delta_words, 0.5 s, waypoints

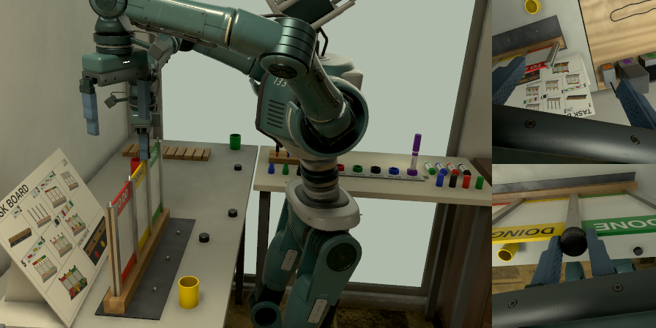R -250 480 1255, 0 100 0, -7 0 100, 29. L -217 274 877, 0 100 0, -56 0 -83, 110. Base. Camera 763, 1 37 93, 100 -3 0

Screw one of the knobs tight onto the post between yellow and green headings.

R left 1 up 1 away 1 cw 67 close 4 L right 0 B500500500
